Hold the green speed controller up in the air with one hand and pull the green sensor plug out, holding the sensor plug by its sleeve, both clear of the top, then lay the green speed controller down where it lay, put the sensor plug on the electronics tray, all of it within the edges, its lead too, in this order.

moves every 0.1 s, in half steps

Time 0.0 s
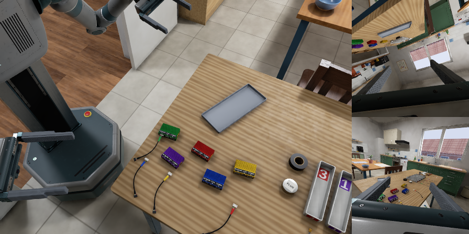C557 R440648313599507511511502401128e331716319 L505663467574507433566476571128e398716535

R498498501500500500492 L498498501500500500491
R504504507501502502500 L498498492501504498500
R512512519500504506484 L496498478505508494492
R530526539503506516500 L496496457511516488500
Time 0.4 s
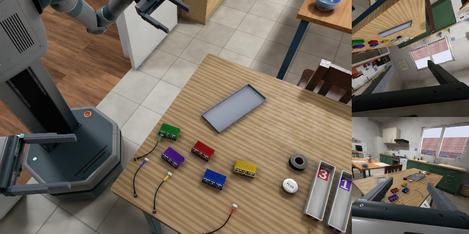C557 R442650315599509509509502400112e332716319 L505663465572507431568474569111e398716536

R548542563504510526491 L496496439516524485491
R563556579503514532500 L495496426520532482500
R571562590505516536492 L495498422520534482492
R571564591503516537500 L493496421519534480500
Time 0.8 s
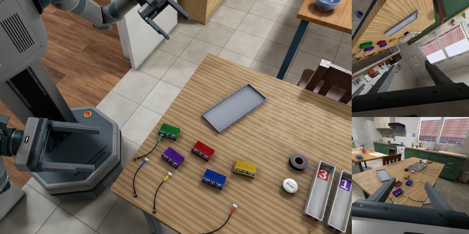C557 R453659328596528502500506400095e346716324 L505663452560508420575459552094e407712539

R569564592503516539492 L491496421519534480492
R569566592505516538500 L490496419521534479500
R568564594505516538492e603462530 L491496421521534479491
R568564594505514538500e594444499 L491496421521534479500
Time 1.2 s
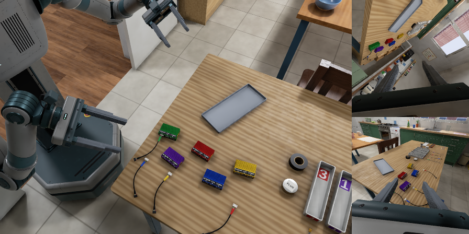C557 R466671345587549494489508401079e365712333 L504662438544512411577445531077e420706542

R565562591503514539492e589426476 L489496422521534481500
R565564591505514538500e594416478 L489496420521534481500
R565566591505516538500e597408488 L489498422521534479500
R565568591506516540500e600404499 L489498422521534479500
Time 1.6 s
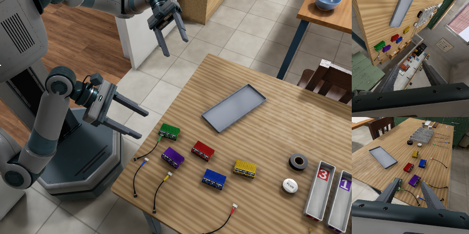C557 R478683361573567488478506403071e381699330 L503662424527519406574433508077e437698542

R566570587506516540500e602398511 L490498424521534479500
R563574579506516542500e596398521 L490498432518530482500
R560580568506516542500e590398527 L492498446514524485500
R547574546507514538500e571410522 L492498465510516491500
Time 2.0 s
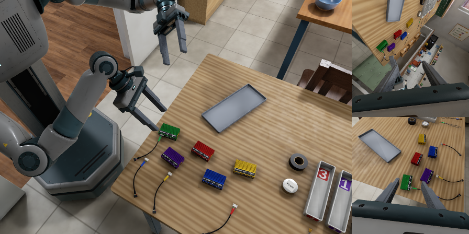C557 R490696374553583483467501406071e398682333 L502662413513527405566426488077e452689539

R532562522507510529500e548432513
R516540506506506519500e526456503
hold
R500504500
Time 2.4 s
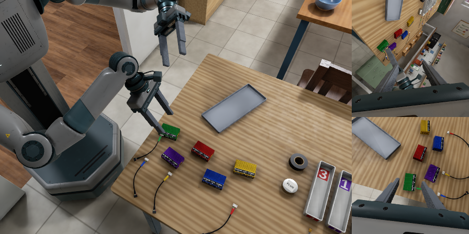C557 R493703375542589483463499407071e404672334 L501662412511528405565425486077e455687538

R498500501502500499500
hold
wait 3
R496496499 L496496499
L495494497
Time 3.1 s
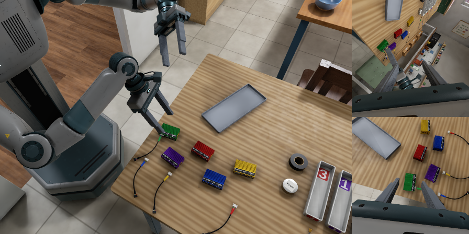C557 R493703375543589483463500407071e404673334 L501662412511528405565425486077e455687538

R496496499
L496496499
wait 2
R502506499e502494499
R509518495e503490495
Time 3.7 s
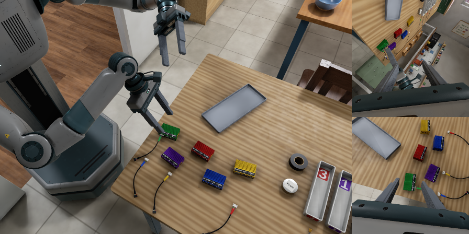C557 R493703375543589483463500407071e404672334 L501662412511528405565425486077e455687538

R516536491e502488493
R522548489e503484491
R524552489e504482493
R522548489e506488498
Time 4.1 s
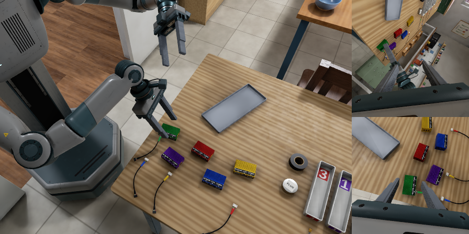C557 R497711374542589483463500407071e404670332 L501662412511528405565425486077e455687538

R519538492
R513530494
R507518496
hold
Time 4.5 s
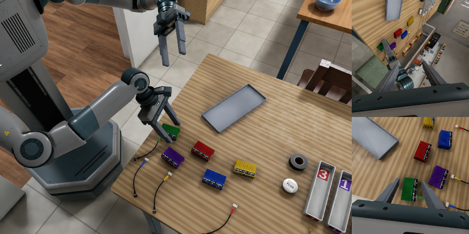C557 R500717373542589483463500407071e405670333 L501662412511528405565425486077e455687538

hold
R498498501500500500460
R498498501500500500460
R498496501500500500460
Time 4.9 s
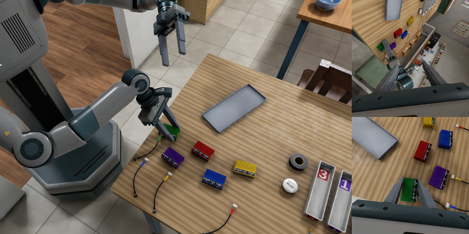C557 R500718372542589483463500407045e405670333 L501662412511528405565425486077e455687538

R498496501500500500490
R498496501500500500490
R496496501500500500490
hold
hold
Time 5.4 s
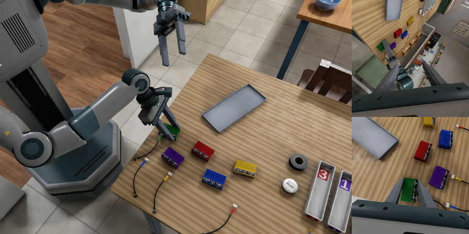C557 R500718372542589483463500407045e405670333 L501662412511528405565425486077e455687538

R498498499
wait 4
R498478501
R498458501502498499500 L497498497502502499492
R497426505510490499500 L496498487505506496500
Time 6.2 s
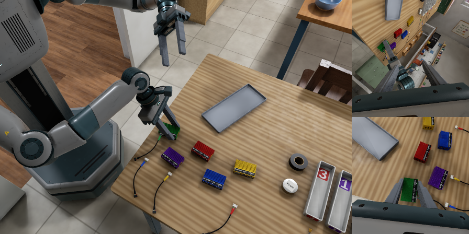C557 R501715373542589483463500407045e405669333 L501662412511528405565425486069e455687538

R493406506520482498500 L496500474508514493492
R484402503529474498500 L494500454513522488500
R472412496533470498500 L492500438518528482492
R456428492535468498500 L491500429519532480500
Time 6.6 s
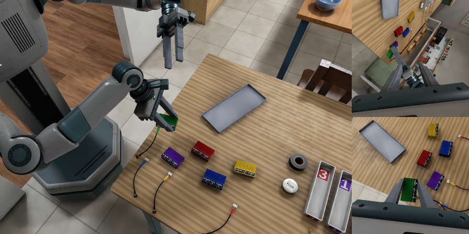C557 R499700373544590501476514404045e402664324 L501662405503534406558423474053e464682532

R444442488537468497500 L491502428521534479492
R435450484537468497500 L491502429521534479500
R432456483537468497500 L490502430521534479491
R439462483531472499500 L490502432521534479500
